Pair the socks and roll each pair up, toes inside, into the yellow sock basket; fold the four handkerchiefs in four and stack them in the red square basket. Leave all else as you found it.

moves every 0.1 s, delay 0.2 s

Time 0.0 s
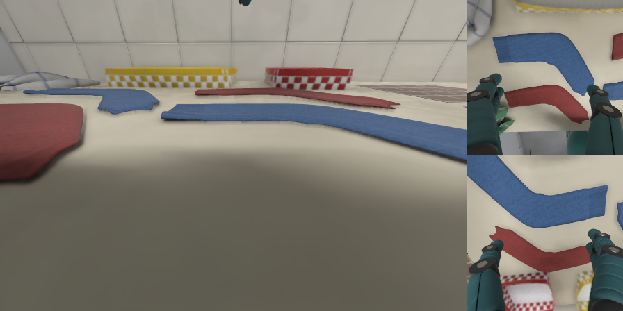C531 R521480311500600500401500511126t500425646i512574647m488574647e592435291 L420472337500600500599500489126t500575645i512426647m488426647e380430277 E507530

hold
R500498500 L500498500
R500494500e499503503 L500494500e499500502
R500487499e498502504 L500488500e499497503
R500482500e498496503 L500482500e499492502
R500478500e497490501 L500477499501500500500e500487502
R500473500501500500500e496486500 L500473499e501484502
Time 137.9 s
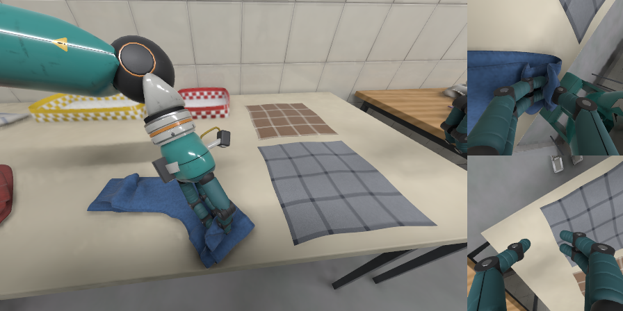C540 R589532295500600500406500533045t500469646i512530647m488530647e636460238 L495563282537586463561448440000t500508645i512494644m488494645e406493278 E500540

L499501500511500511500
L500500500511500512500
L501500500512500513500
L500501500512500512500t500493497i500502500m500503499
L500501500511500510500t500500499i500497501m500498501
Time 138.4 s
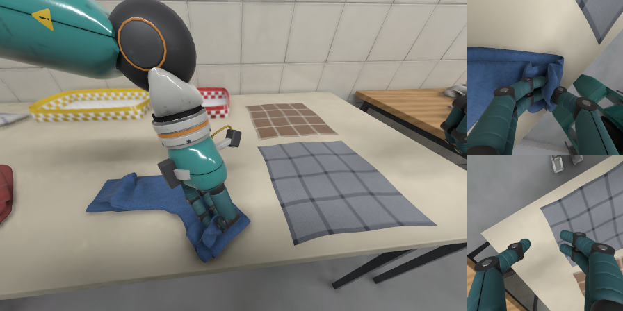C540 R589532295500600500406500533045t500468646i512530647m488530647e636460238 L494563283517597482569475432000t500508645i512494645m488494645e412486283 E500540

L499500501508500507500t500505500i500495501m500495501
L498500501505500505500t500506500i500494501m500493501
L498500501503500504500t500508501i500493501m500492501e508494503
L498500501503500504500t500508501
L498499502503500504500t500509500i500495500m500495500
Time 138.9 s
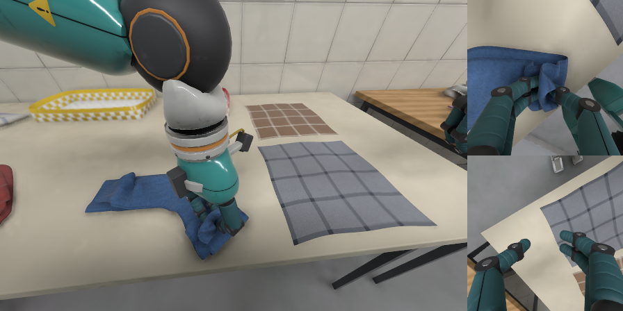C540 R589532295500600500406500533045t500468646i512530647m488530647e636460238 L493564284503600497571496430007t500513645i512489646m488489646e420482286 E500540

L498500501503500503500t500508500i500495500m500496500
L499499502504500503500t500508500i500495500m500495500
L498499502504500504500t500508500i500494500m500494500
L498500502503500504500t500507500i500495500m500495500
L499500502503500503500t500508500i500493500m500494500
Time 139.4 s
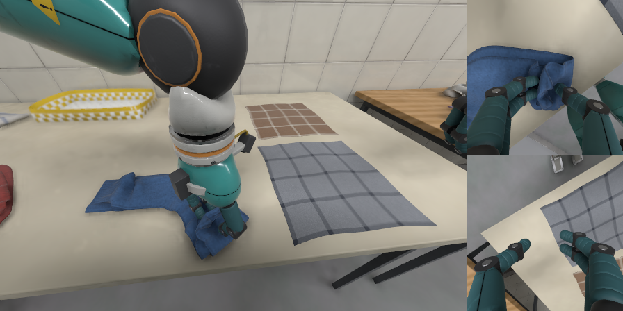C540 R589532295500600500406500533045t500468646i512530647m488530647e636460238 L492563285497600504571505430026t500524645i512482646m488481647e424480287 E500540

L498500502503500503500
L498499501503500504500t500506500i500495500m500495500
L500494500503500503500t500503500
L502488498503500503500t500504500i500496500m500496500
L503483497503500503500t500501500
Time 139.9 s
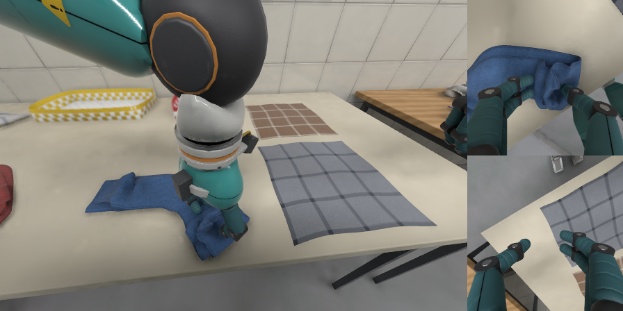C540 R589532295500600500406500533045t500468646i512530647m488530647e636460238 L491563286490599509570513430043t500533645i512474646m488474647e427479288 E500540

L502481497503501503500i500496500m500496500
L502482498503500503500t500498500
L502485497502500503500
L502491499
L501497500
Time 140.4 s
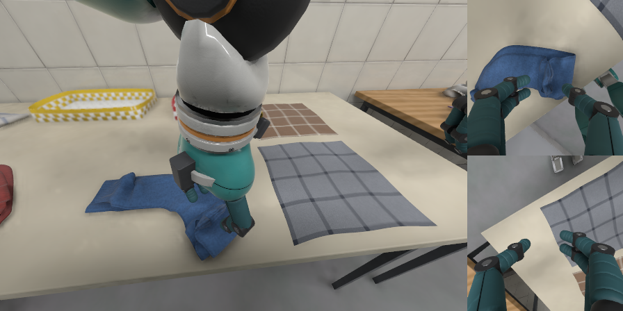C540 R589532295500600500406500533045t500468646i512530647m488530647e636460238 L492554285485598515569521431048t500534645i512469646m488469647e431473289 E500540

hold
L499500500501500500500
hold
L500500500500500500500
hold
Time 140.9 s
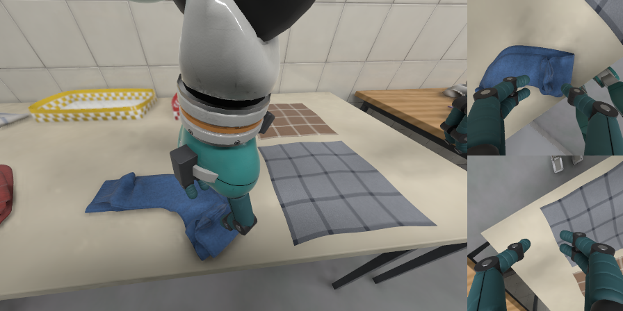C540 R589532295500600500406500533045t500468646i512530647m488530647e636460238 L492552284484598516569522431048t500533645i512469646m488469647e432472290 E500540

L502502498t500498500i500501500m500502500
L505506495t500491498i500507499m500508498
L508509493t500496500i500504500m500505500
L509510492t500496500i500504500
L509509492t500498501i500504501m500503501
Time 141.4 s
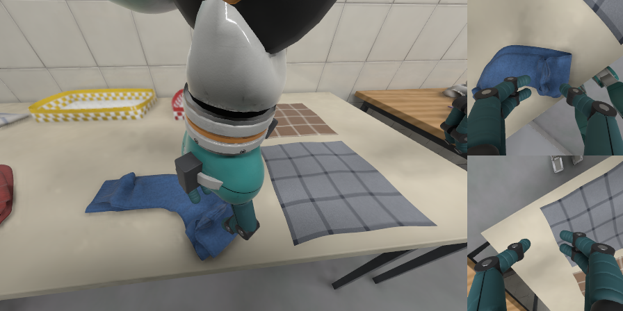C540 R589532295500600500406500533045t500468646i512530647m488530647e636460238 L493554283484598515569522431040t500529644i512472646m488473646e433473290 E500540

L508509492t500497501
L508509493t500496500i500504500m500505500
L507510494t500496500i500505500m500505500
L506509495t500499500i500501500m500501500
L504509496501500500500t500493499i500505499m500505499
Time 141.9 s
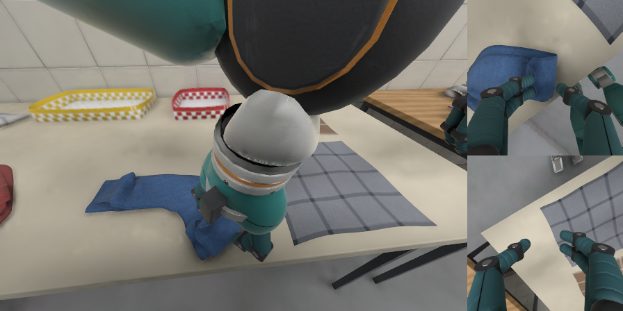C540 R589532295500600500406500533045t500468646i512530647m488530647e636460238 L498559279484598515569522431031t500525645i512477647m488477647e439477290 E500540

L502509498t500498500i500502500m500501500
L500509500t500494499i500505499m500505499
L500507501500500501500t500501500i500499500m500499500
L500504500i500499500
Lt500502501
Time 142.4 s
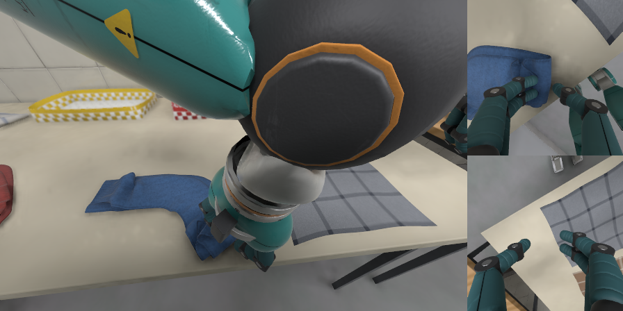C540 R589532295500600500406500533045t500468646i512530647m488530647e636460238 L499564278484597516569523431021t500519645i512481646m488482646e442481289 E500540

Li500499501m500499501
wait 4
L500501500
hold
hold
L499501500
Li500501500
hold
L500502501
Lm500499500
hold
hold
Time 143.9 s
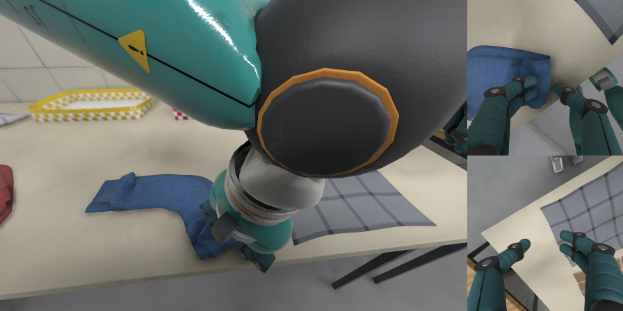C540 R589532295500600500406500533045t500468646i512530647m488530647e636460238 L499564278483597516569523431024t500521645i512480647m488480647e443482289 E500540

L499501501497500496500t500498499i500502499m500502499
L498502503494500493500t500493498i500506498m500506498
L497502503t500486495i500511497m500511497
L498502502498500498500t500486495i500511497m500511497
L499501501496500496500t500503502i500498502m500498502
L499500502493500493500t500499501i500501500m500501500
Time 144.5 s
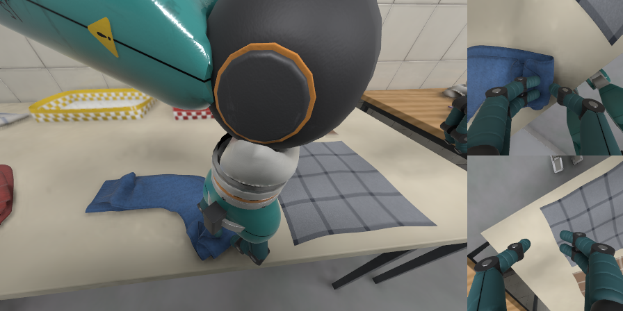C540 R589532295500600500406500533045t500468646i512530647m488530647e636460238 L499564279489599511570516430008t500511642i512487645m488487644e438482289 E500540

L498499502491500492500t500491497i500508498m500507498
L497500503491500491500t500482491i500513495m500513495
L498500503491500490500t500486493
L499499502490499490500t500494497i500506498m500507498
L499499502490499490500t500499500i500503500m500502500
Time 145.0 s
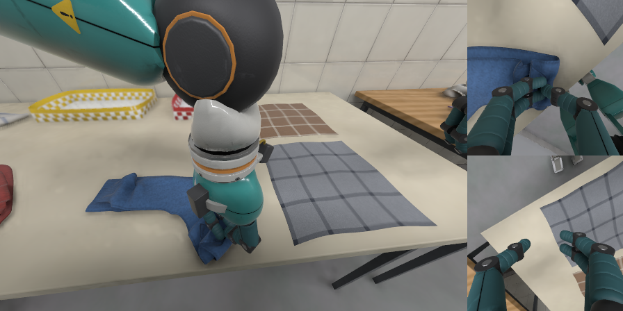C540 R589532295500600500406500533045t500468646i512530647m488530647e636460238 L498564279502600498571498429000t500501639i512495642m488495642e428482288 E500540

L498499502491500491500t500501502i500500501m500499501
L499499502494500494500t500503503i500499502m500498502
Lt500504503i500498502m500497502
Lt500504503i500498502m500497502
Lt500504502i500498501
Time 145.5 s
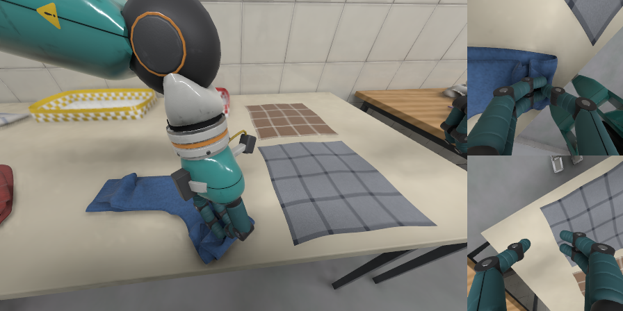C540 R589532295500600500406500533045t500468646i512530647m488530647e636460238 L498563280516597484569477432000t500503641i512494644m488494644e418485285 E500540

Lt500503502i500498501
hold
Lm500498501
L499497500502500501500t500502500i500497501m500497501
L499493499503500503500t500505501i500495502m500495502
L499491499504500504500t500507501i500493501m500493501
L500492499504500504500t500506501i500494501
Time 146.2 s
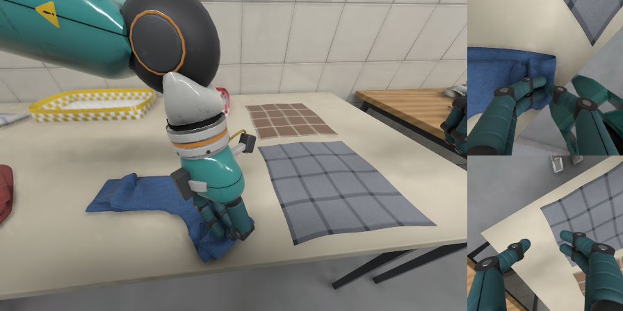C540 R589532295500600500406500533045t500469646i512530647m488530647e636460238 L498563280516598485570479431000t500508645i512493645m488493645e417484285 E500540

L501495499503500504500t500507500i500493500m500493500
L501499499503500503500t500504500i500496500m500496500
L502501498503501503500t500506500i500493500m500493500
L502501498503501504500i500496500m500496500
L502500498504500504500t500507500i500493500m500493500
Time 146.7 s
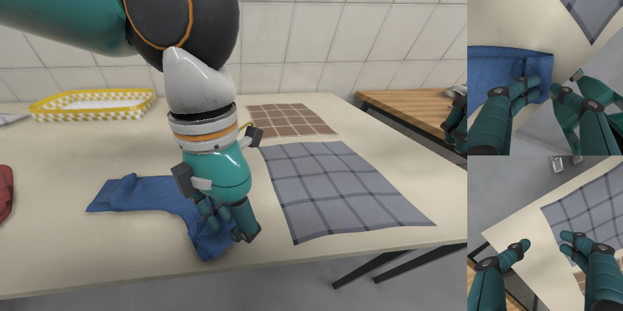C540 R589532295500600500406500533045t500468646i512530647m488530647e636460238 L498560280509599492571488430016t500517645i512484646m488484646e421481286 E500540

L502501498504500504500t500504500i500496500m500496500
L502501498504500504500t500507500i500493500m500492500
L502501498504500504500t500504500i500496500m500496500
L502501498504500504500t500508500i500492500m500492500
L502501498504500504500t500504500i500496500m500496500
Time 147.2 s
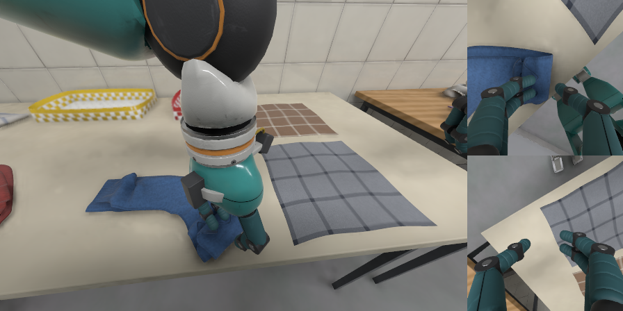C540 R589532295500600500406500533045t500468646i512530647m488530647e636460238 L498560279502600498571498429031t500525646i512477647m488477646e427480288 E500540

L502501498503500503500t500507500i500492500m500492500
L502501498502500502500t500503500i500496500m500496500
L501502499t500506500i500494500m500494500
L501503499500500500500t500504500
L501504498499500499500t500505500i500495500m500495500
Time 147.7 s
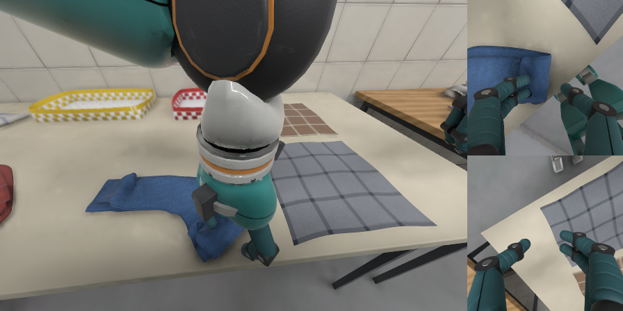C540 R589532295500600500406500533045t500468646i512530647m488530647e636460238 L499561278496600504571506430049t500533646i512468647m488468646e432480289 E500540

L502504498498500499500
L501504499t500505500i500495500m500495500
L501504499499500499500
hold
Lt500501500
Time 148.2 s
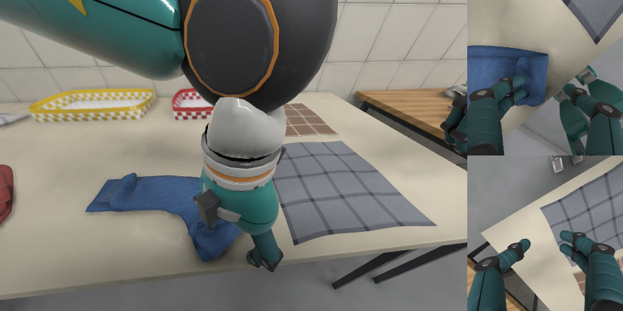C540 R589532295500600500406500533045t500468646i512530647m488530647e636460238 L500562277496600503571505430060t500539646i512462647m488462646e433481289 E500540

hold
Lm500499501
Li500498500
L500501500
hold
hold
L500501500
hold
L500501500
L500501500
Li500499501
L500501500
hold
L500501500m500500499
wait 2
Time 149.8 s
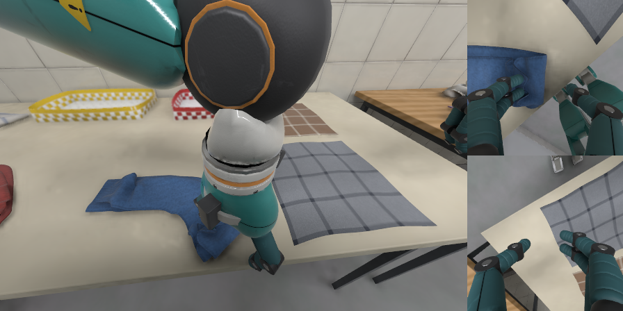C540 R589532295500600500406500533045t500468646i512530647m488530647e636460238 L500563277497600503571504430066t500542646i512459647m488459646e432482288 E500540

L501502499500500499500
L502502498i500500499
L504502496m500500501
L506501494
L507501492i500501500m500501501
L508501491500500500500
L508501491i500502501m500503500
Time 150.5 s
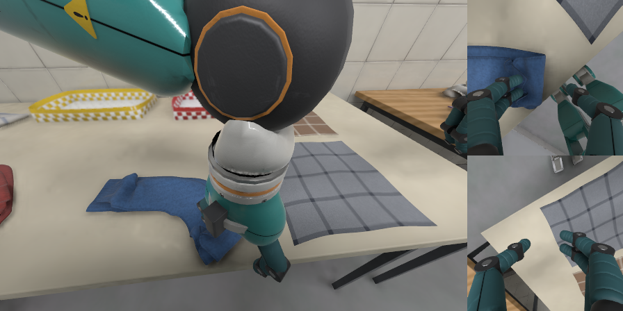C540 R589532295500600500406500533045t500468646i512530647m488530647e636460238 L502564275497600503571504430067t500542646i512458646m488457647e434483288 E500540

L507501492500500501500
L507502493502500502500i500503501
L506503493504500504500i500501500m500501500
L506503493506500505500t500496500i500503500m500503500
L506503493506500506500t500499500i500500499m500501500
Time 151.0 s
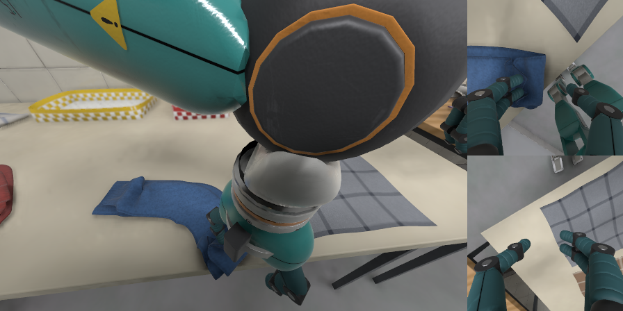C540 R589532295500600500406500533045t500468646i512530647m488530647e636460238 L506564271495600506571508430066t500542646i512459647m488458647e440484288 E500540

L506502494506500506500i500501500m500502500
L505502494506500506500i500501500
L505503494506500506500t500501500
L505503494505500506500t500499500i500501500m500501500
L505502494505500505500t500501500i500502500m500502500
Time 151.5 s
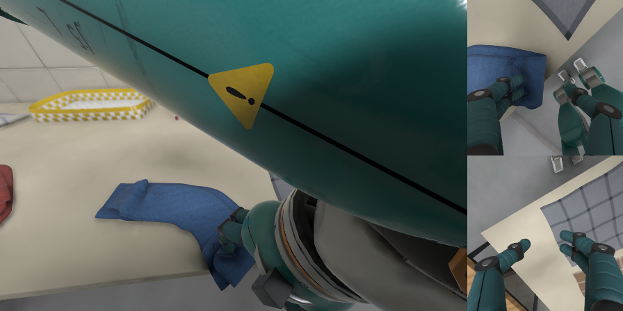C540 R589532295500600500406500533045t500468646i512530647m488530647e636460238 L508565268484597517569524431064t500540646i512459647m488459647e453485288 E500540

L505502495506500505500
L503501497
L501500498501500501500i500502500m500502500
L500500500i500501500m500502500
hold
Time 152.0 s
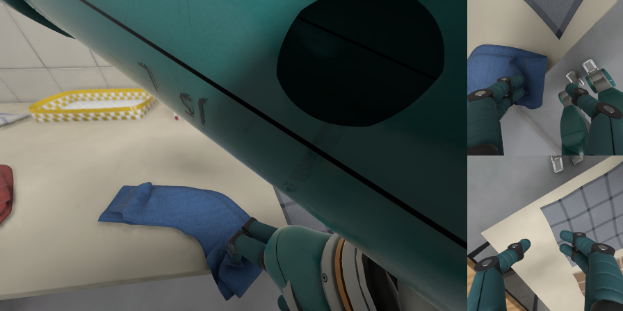C540 R589532295500600500406500533045t500468646i512530647m488530647e636460238 L510566266476594525567535434064t500541646i512460647m488460647e463486285 E500540

L500501500500500501500
L499501500504500504500
L498502500507500507500t500499500i500501500
L497503500510500510500
L497503500511500511500m500499500e531497488
L497502500511500511500m500499500e533492487
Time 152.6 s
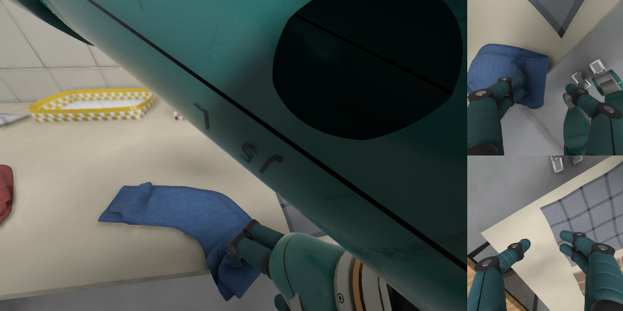C540 R589532295500600500406500533045t500468646i512530647m488530647e636460238 L510566266469590531564544437063t500541646i512461647m488461647e468486284 E500540

L497502500509500509500t500497500i500502500m500502500
L497501501507500507500t500494500i500504500m500505500e518497491
L497501502505500505500t500497500i500503500m500503500
L496500503504500505500t500495500i500504500m500504500e511497495
L495501502505500505500t500489498i500509499m500509499
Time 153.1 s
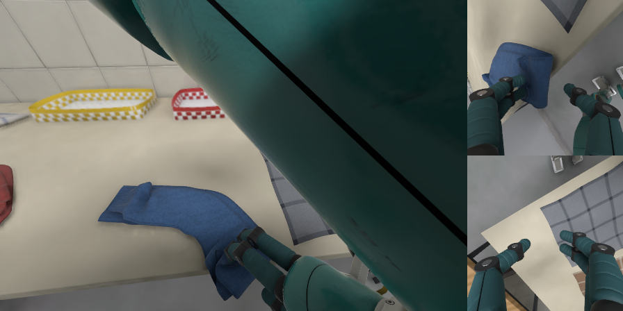C540 R589532295500600500406500533045t500468646i512530647m488530647e636460238 L508567267455577545555564446057t500537646i512463647m488464647e481484278 E500540

L496500503506500505500t500498500i500502500m500502500
L496500503505500505500t500491498i500507499m500507499
L496500503504500504500t500501500i500501500m500501500
L497501502503500503500t500495500i500504500m500504500
L498500501501500501500t500501501
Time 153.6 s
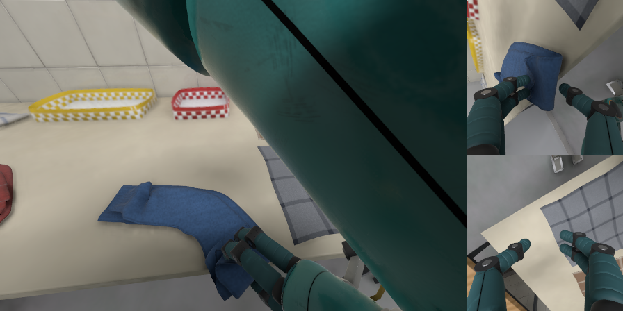C540 R589531295500600500406500533045t500469646i512530647m488530647e636459238 L505567268448568552548573452042t500529644i512470646m488470646e486484275 E500540

L499498500498500498500t500496500i500503500m500503500
L500497500496500496500t500499500
L500497500495500495500t500495499i500503499m500503499
L500498500494500495500t500488497i500509498m500509498
L500497500494500495500t500480493i500516496m500516496
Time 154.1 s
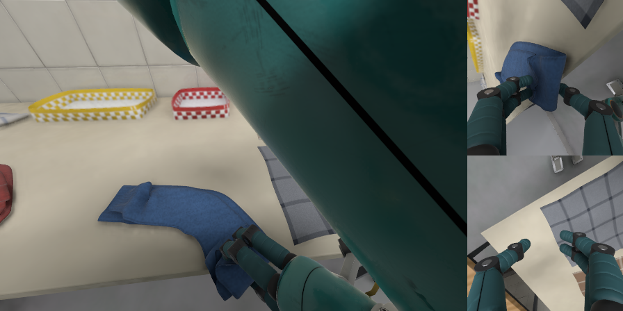C540 R589531295500600500406500533045t500468646i512530647m488530647e636459238 L505566269450570550550571450036t500526645i512473646m488473646e486483275 E500540

L500497500495500495500t500480492i500517495m500517495
L500497500496500495500t500485494i500514496m500514496
L500498500495500495500t500491498i500510498m500510498
L500497500493500494500
L500497500491500492500t500490497i500510497m500511497e473501511
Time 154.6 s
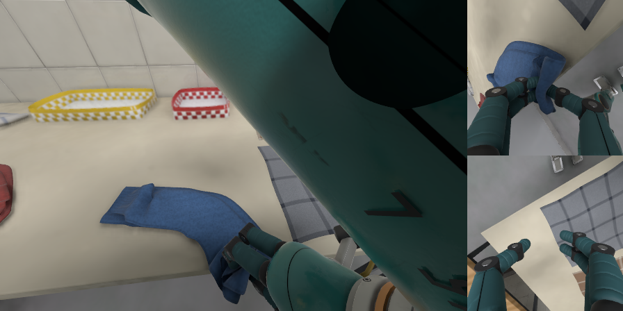C540 R589531295500600500406500533045t500469646i512530647m488530647e636459238 L505565268457579543556561444005t500508639i512487643m488487643e479480280 E500540

L499497501491500490500t500489496i500511496m500512496e466508512
L499497501491500491500t500490496i500511497
L499498500492500493500t500491497i500509497m500510497
L500498500496500496500t500493498i500508498m500508498
Lt500495498i500506498m500506498
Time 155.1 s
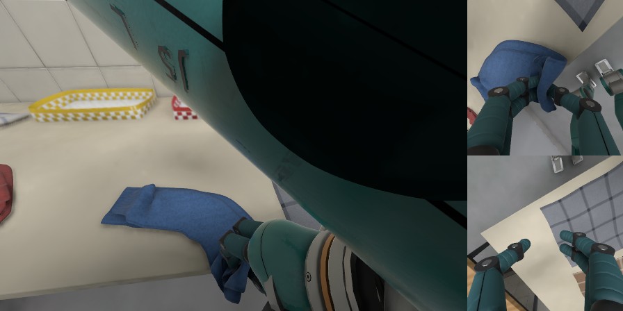C540 R589532295500600500406500533045t500469646i512530647m488530647e636460238 L505563268470590530564543436004t500509642i512488645m488487645e466481286 E500540

Lt500497499i500504499m500505499
Lt500499500i500503499m500503499
hold
Lt500494498i500506498m500506498
Lt500492497i500507498m500508497
Li500508498
L500500500499500499500t500492497m500508497
L500498501495500495500i500508497
L499495502491500491500m500509497
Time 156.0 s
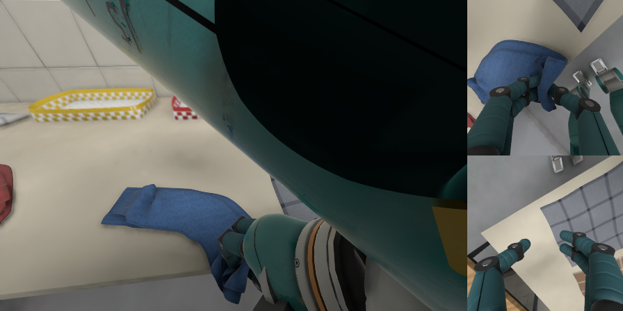C540 R589531295500600500406500533045t500469646i512530647m488530647e636459238 L505563268472592528565540435005t500509643i512488646m488487646e463480287 E500540

L498494503489499489500i500508497
L497495503489499489500
L498495503489500489500t500491496
L498495503489500489500i500508497
L497496504488500489500
